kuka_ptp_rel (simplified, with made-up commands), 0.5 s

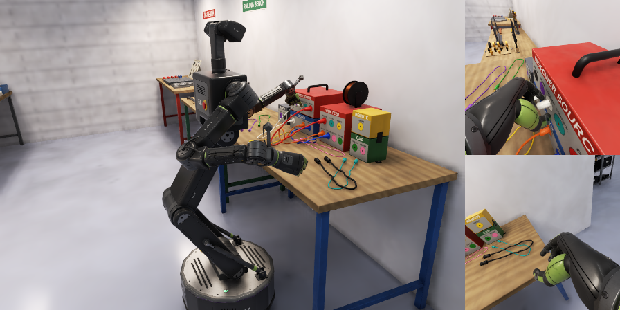R joints -53 5 77 125 105 -67 8, 156 -442 971, 55 60 -58, 73 -68 -1, 19, tips 15 24 124, 15 71 125, 7 43 74, -10 40 66, -22 39 60. L joints 49 19 -13 69 -13 -79 98, 696 396 987, 62 -5 -79, -9 -100 0, 19, tips 14 -25 124, 15 -73 125, 6 -44 68, -10 -42 60, -22 -40 55. Torso joints 449. Base. Camera -487 -1468 1457, 33 88 -34, 93 -37 -5

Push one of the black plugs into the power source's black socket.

R: PTP_REL {A1 -0.05, A2 0.00, A3 0.09, A4 0.05, A5 0.07, A6 -0.02, A7 0.05}
L: PTP_REL {A1 -5.38, A2 4.28, A3 1.83, A4 16.77, A5 3.59, A6 -10.37, A7 -2.95}
L: GRIP(18.5)
L: SET_index({index_x -0.9, index_y 3.6, index_z 0.8})
L: SET_middle({middle_x 0.2, middle_y 1.6, middle_z 3.6})
L: SET_ring({ring_x 0.1, ring_y 0.0, ring_z 2.2})
L: SET_little({little_x 0.1, little_y -0.5, little_z 0.8})
SET_base({forward -0.3, left -0.1, turn_left 0.06})
